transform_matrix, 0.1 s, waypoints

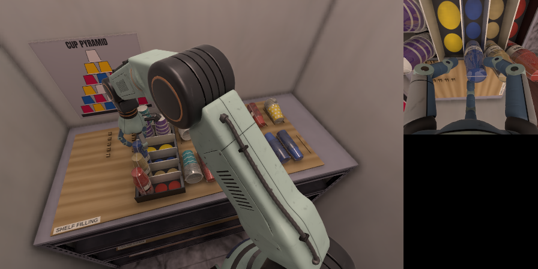R 552 211 176, -1 4 -100, -74 68 4, 55, tips 0 -35 147, 31 17 147, -31 18 147. Base. Camera 40 177 737, 59 -28 -75, -43 -90 0
matrix: -0.678 -0.735 -0.014 0.552 -0.735 0.677 0.041 0.211 -0.020 0.038 -0.999 0.176; gripper: 0.055; thumb: 0.000 -0.035 0.147; index: 0.031 0.017 0.147; middle: -0.031 0.018 0.147
base: 0.000 0.000 0.000

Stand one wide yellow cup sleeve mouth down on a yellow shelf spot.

matrix: -0.678 -0.735 -0.014 0.552 -0.735 0.677 0.041 0.211 -0.021 0.038 -0.999 0.181; gripper: 0.062; thumb: 0.000 -0.041 0.147; index: 0.036 0.020 0.147; middle: -0.036 0.021 0.147
